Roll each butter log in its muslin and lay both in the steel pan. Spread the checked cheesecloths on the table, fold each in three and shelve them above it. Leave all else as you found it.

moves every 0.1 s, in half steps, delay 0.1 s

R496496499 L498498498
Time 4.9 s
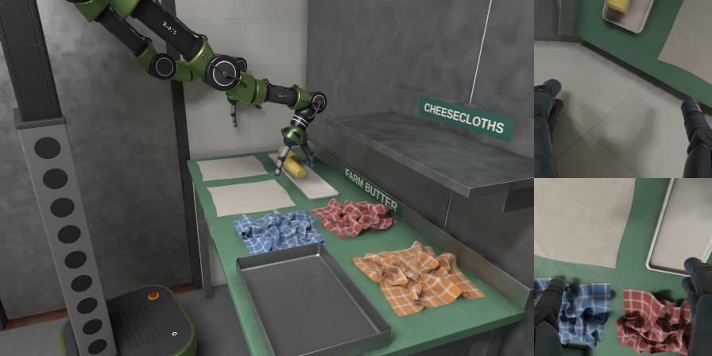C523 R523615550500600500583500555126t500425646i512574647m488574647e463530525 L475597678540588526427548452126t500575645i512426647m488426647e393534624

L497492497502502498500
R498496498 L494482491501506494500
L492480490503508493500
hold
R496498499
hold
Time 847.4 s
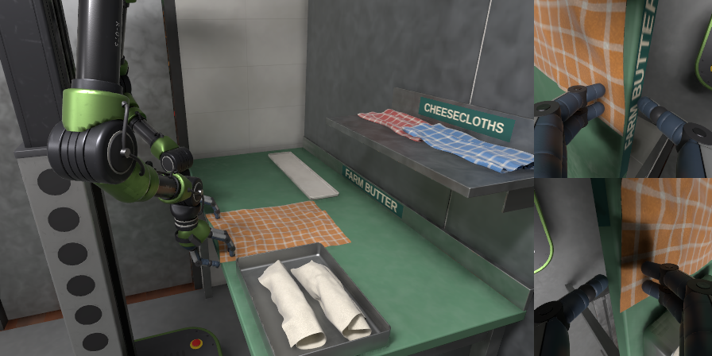C523 R466648463559579519575438524035t500475645i512528647m488528647e430544387 L450648516559579519425562476034t500524645i512473647m488472647e372543549

R495498497t500504500i500495500m500495500 L494498499t500501501i500505500
R495498497i500495500m500494500 L494498499i500506500m500506500
R495498497t500504500i500494500 L494498499t500502500m500507499
R495498497m500494499 L494498499i500506499m500507499
R495498497t500504500i500494499m500493499 L494498499i500507499m500507499
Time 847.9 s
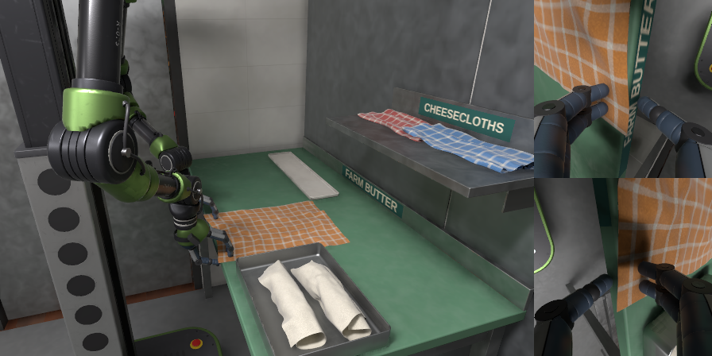C523 R466647462559579519575438524027t500480645i512524647m488524647e431544387 L449647516559579519425562476030t500525646i512477647m488477647e372543550

R495498497i500493499 L494498499
R495498497t500503500m500494499 L494498499i500506500m500506500
R495498497i500494500m500495500 L494500499i500506500m500506500
R495498497t500504500i500494500m500495500 L494500499m500506499
R493498497t500503500i500494500m500495500 L494500499i500507499m500508499
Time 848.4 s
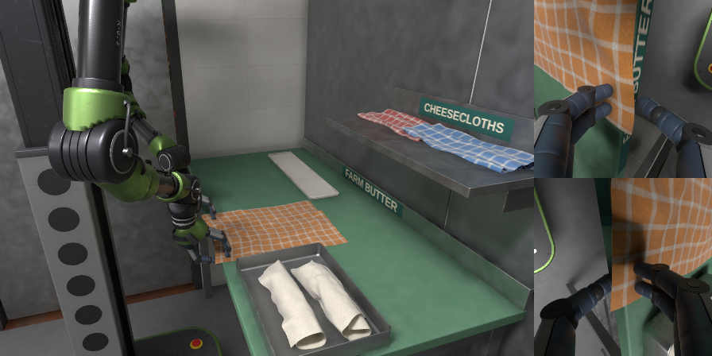C523 R465646462559579519575438524018t500485645i512520647m488519647e431544386 L448646515559579519425562476027t500525645i512481648m488481648e372542552

Rt500504500i500493499m500494499 L494498499i500508499
R495498497i500492499m500494499 L494498499m500502499
R495498497t500504500i500492499m500494499 L494500499i500507499m500501499
R495498495t500504500i500498499m500494500 L494500499i500505499
R495500497t500504500m500495500 Lt500495498i500507497m500506498
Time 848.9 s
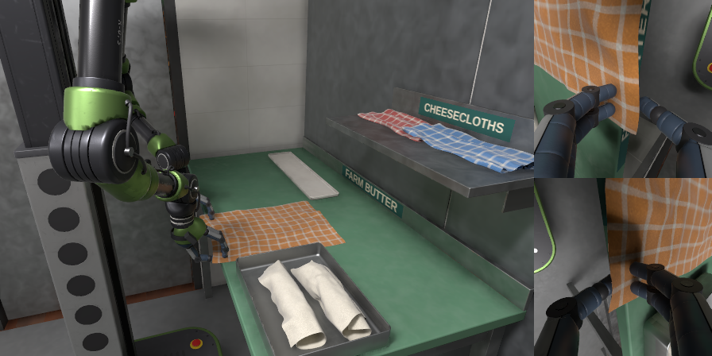C523 R464646462559579519575438524008t500490645i512515648m488515647e432543385 L447646515559579519425562476023t500525645i512484648m488484647e372542553

Rt500505500m500494500 L496500499t500497500i500503499m500504500
Rt500505500m500498499 Lt500496500m500504500
Rt500505500 Lm500504501
Rt500504498i500495499m500492497 Lt500496501m500505500
Rt500505497i500494498m500490497 Lm500503499
Lt500496500m500501499
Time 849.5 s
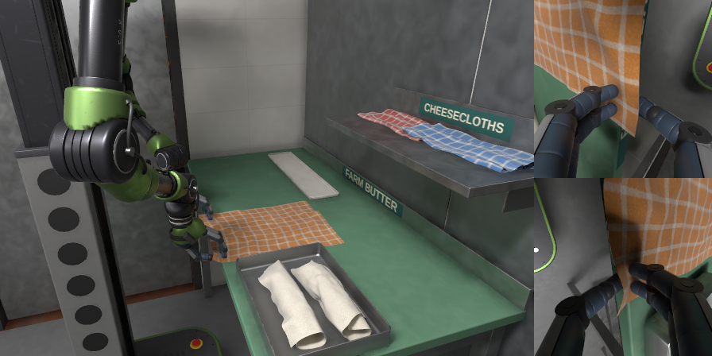C523 R463646461559579519575438524002t500496646i512514647m488515648e433543384 L446646515559579519425562476016t500520645i512487647m488487648e373542554

Lt500495500
Lt500494500
Lt500495500
Lt500495500
Lt500495500
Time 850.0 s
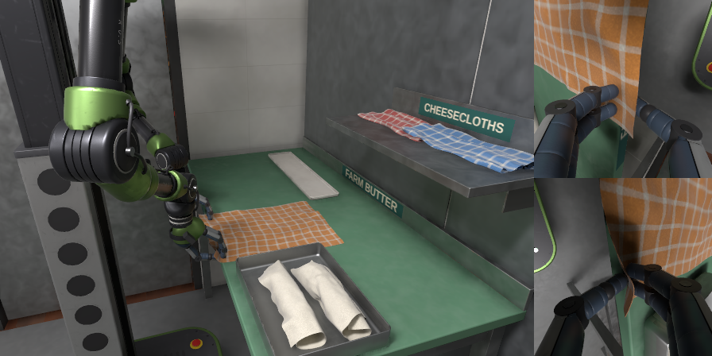C523 R463645462559579519575438524000t500496645i512512646m488513647e433543384 L446646515559579519425562476009t500513646i512487647m488487647e373542554

Lt500495500
Lt500495500
Lt500495500
Lt500494500
Lt500494497i500506498m500506498
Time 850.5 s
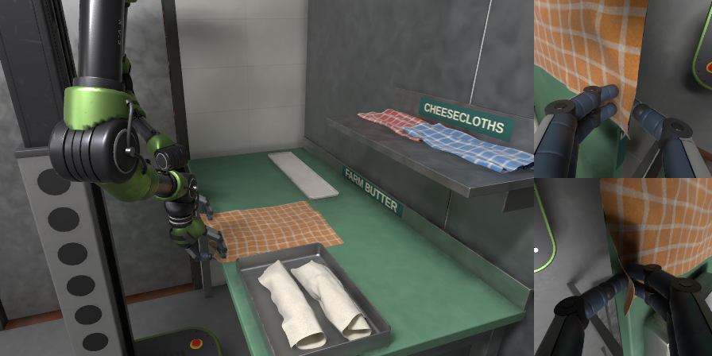C523 R463645462559579519575438524000t500496645i512512646m488513647e433543384 L446646515559579519425562476002t500506646i512487647m488486647e373542554

Lt500494497i500507498m500507498
Li500508498
Li500507498
hold
L500502502
hold
L498502500
L496502501
hold
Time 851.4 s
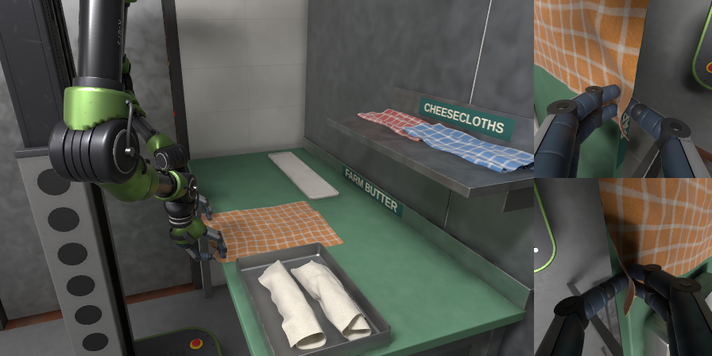C523 R463645462559579519575438524000t500496644i512511646m488513647e433543384 L446645515559579519425562476000t500504645i512489647m488489646e372542554

L498502500
Lt500496498
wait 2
R500494500 L498494500
R500484498 L498484500
R500470498 L498470498
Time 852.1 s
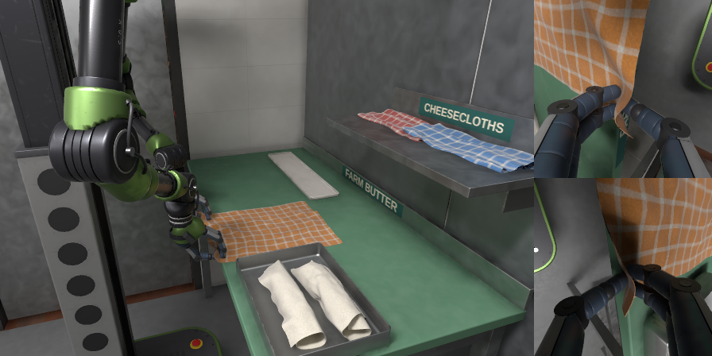C523 R463645461559579519575438524000t500497644i512511645m488510646e433543384 L446645515559579519425562476000t500503645i512490646m488490646e373541555

R497458497 L498458498t500495497i500505498m500504498
R495452497t500504498i500497499 L497452497t500494497m500505498
R493450495t500505498m500495498 L495450497i500506498m500506498
R495450495i500496499m500494498 L493450495t500493497i500507498
R494450493498500502500t500506497 L493450495t500492496i500507497m500507498
